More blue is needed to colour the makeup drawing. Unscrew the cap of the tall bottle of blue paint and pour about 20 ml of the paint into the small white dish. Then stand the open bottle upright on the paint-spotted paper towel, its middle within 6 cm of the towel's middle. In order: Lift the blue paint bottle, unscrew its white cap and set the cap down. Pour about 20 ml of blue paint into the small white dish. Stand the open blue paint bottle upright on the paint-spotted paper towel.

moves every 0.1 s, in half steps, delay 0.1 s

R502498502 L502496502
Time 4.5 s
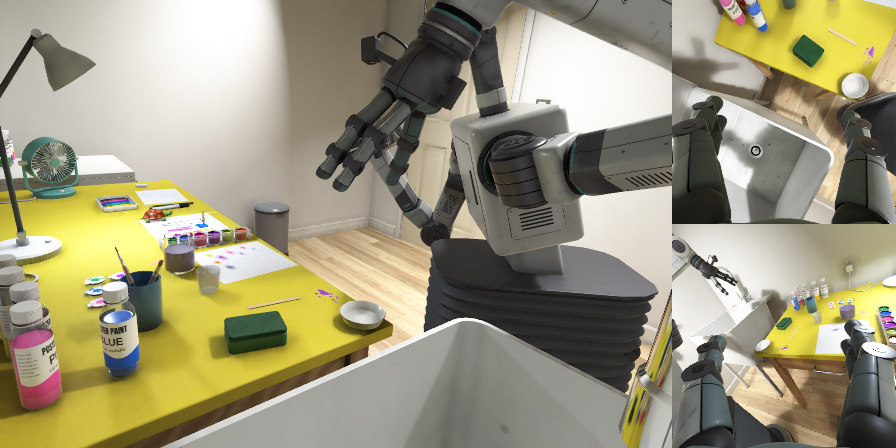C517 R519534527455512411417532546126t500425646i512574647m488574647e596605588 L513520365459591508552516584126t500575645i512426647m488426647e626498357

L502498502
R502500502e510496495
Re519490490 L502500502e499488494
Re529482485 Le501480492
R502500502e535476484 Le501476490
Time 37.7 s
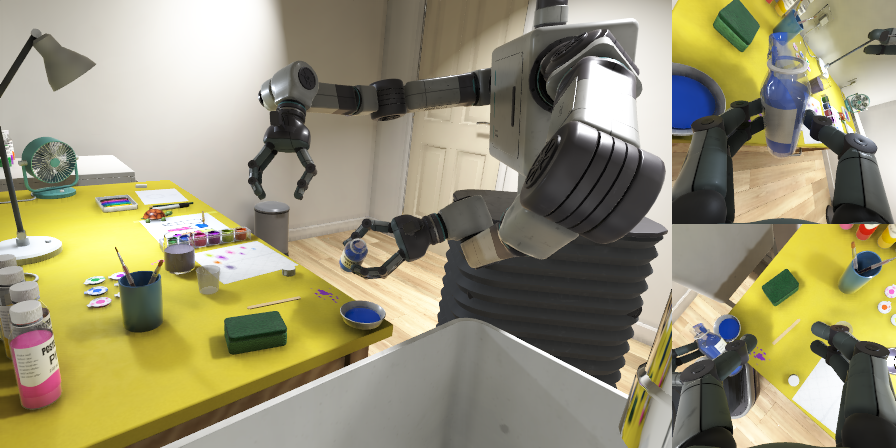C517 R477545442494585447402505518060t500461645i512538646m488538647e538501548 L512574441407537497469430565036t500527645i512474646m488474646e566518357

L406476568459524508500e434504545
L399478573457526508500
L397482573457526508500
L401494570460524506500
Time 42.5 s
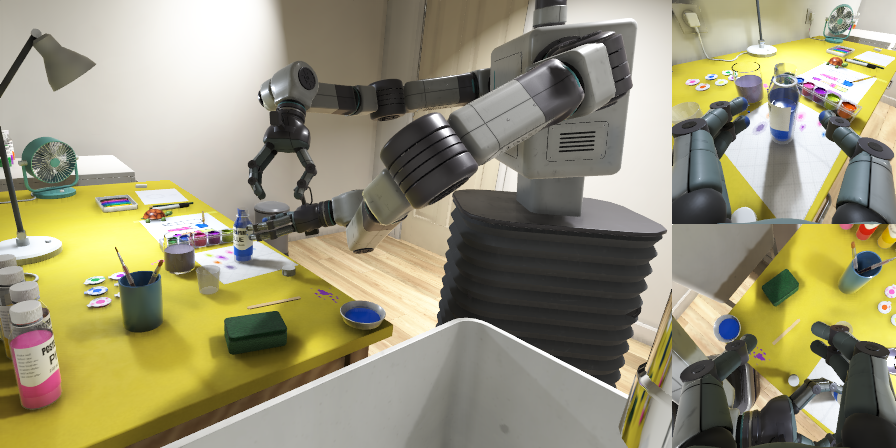C517 R477545442494585447402505518060t500461645i512538646m488538647e538501548 L464572480405528515516500599079t500549645i512453647m488453647e536516386

L526428497
L518450498
L512464501
L506482501
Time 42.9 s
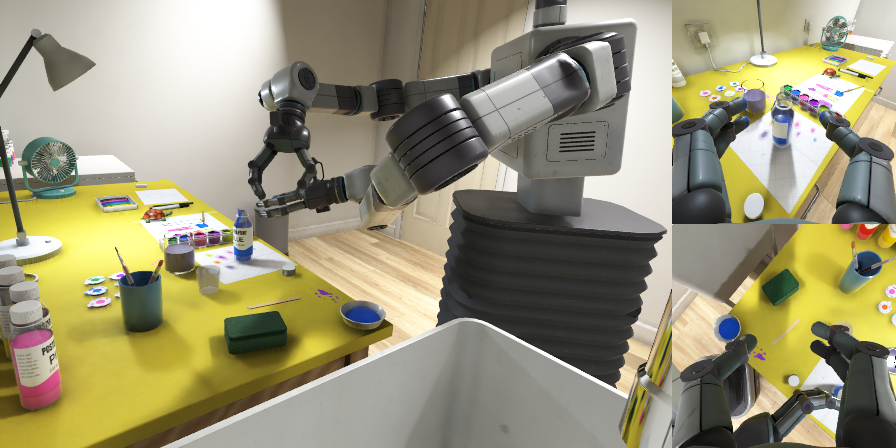C517 R477545442494585447402505518060t500461645i512538646m488538647e538501548 L468560479405528515516501599079t500549645i512452647m488453647e536512382

hold
hold
hold
hold
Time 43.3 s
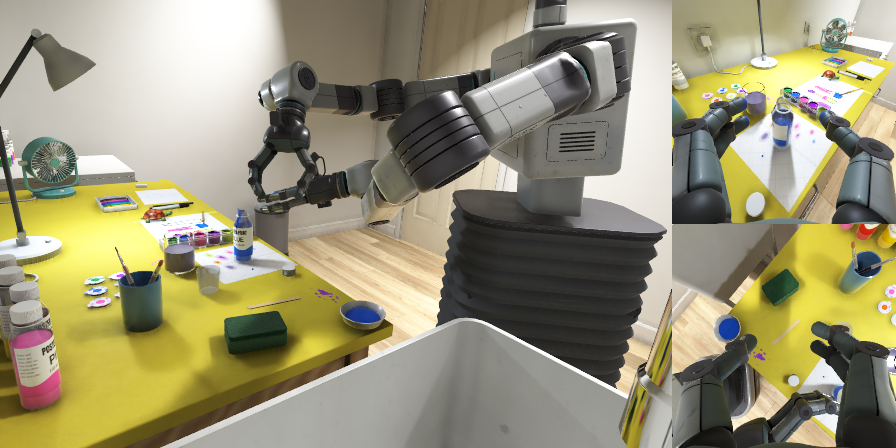C517 R477545442494585447402505518060t500461645i512538646m488538647e538501548 L469558479405528515516501599079t500549645i512452647m488453647e536511382

hold
hold
L502498504
hold
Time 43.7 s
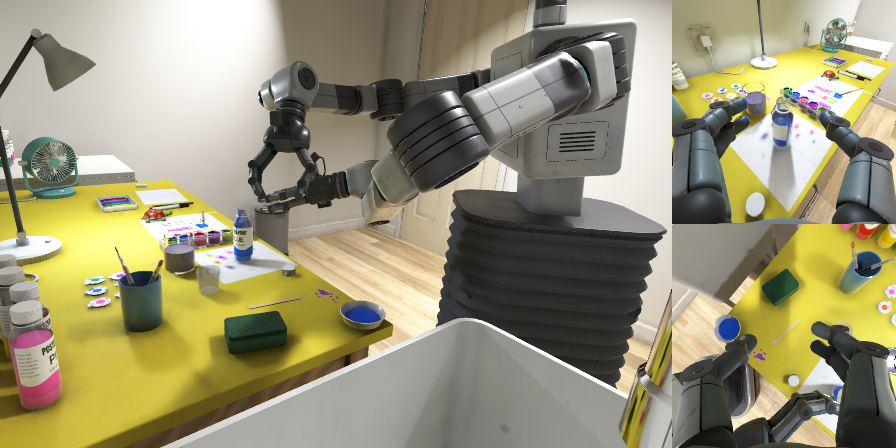C517 R477545442494585447402505518060t500461645i512538646m488538647e538501548 L469558479405528515516501599079t500549645i512452647m488453647e536511382

hold
hold
hold
hold
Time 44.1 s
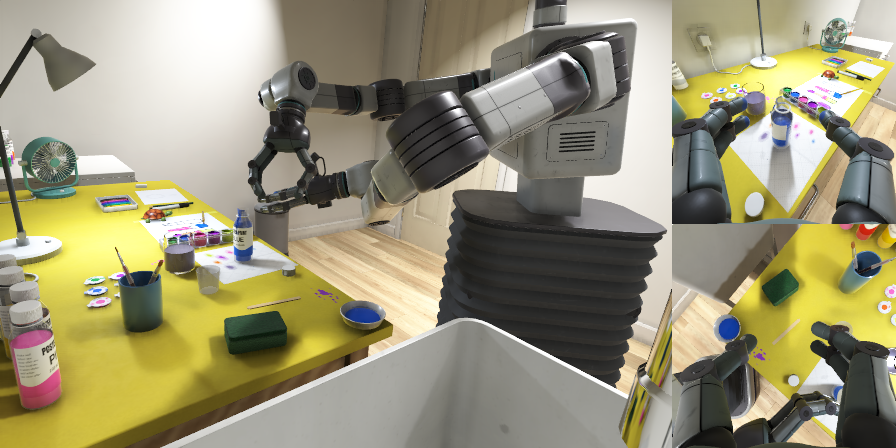C517 R477545442494585447402505518060t500461645i512538646m488538647e538501548 L469559480405528515516501599079t500549645i512452647m488453647e536511382

hold
hold
hold
hold
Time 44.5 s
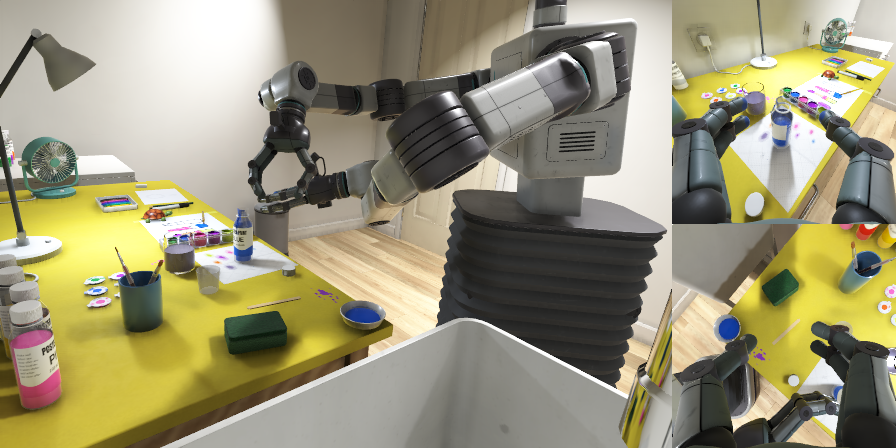C517 R477545442494585447402505518060t500461645i512538646m488538647e538501548 L469559480405528515516501599079t500549645i512452647m488453647e536511382

hold
hold
hold
hold
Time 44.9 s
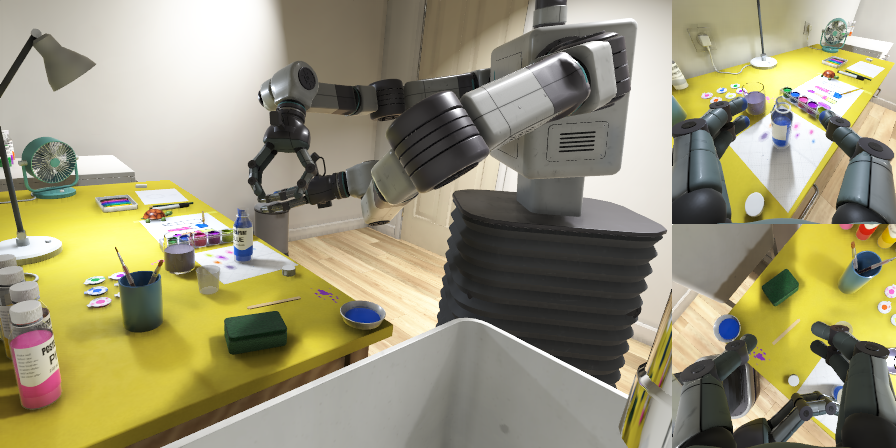C517 R477545442494585447402505518060t500461645i512538646m488538647e538501548 L469559480405528515516501599079t500549645i512452647m488453647e536511382

hold
hold
hold
hold
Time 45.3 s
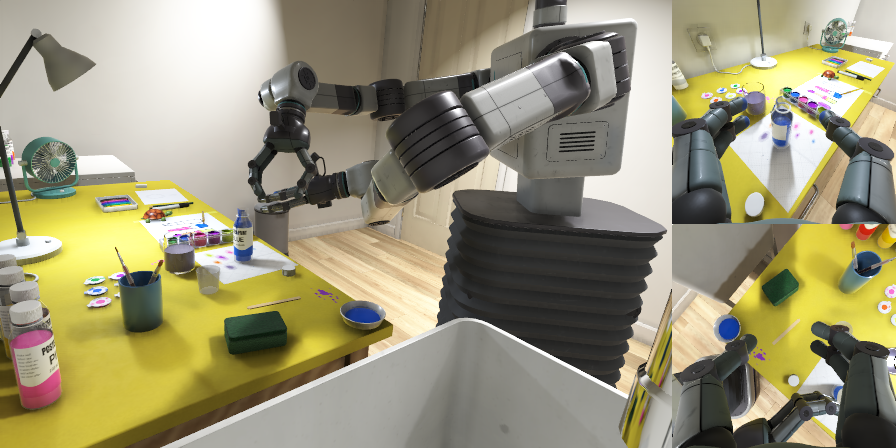C517 R477545442494585447402505518060t500461645i512538646m488538647e538501548 L469559480405528515516501599079t500549645i512452647m488453647e536511382

done
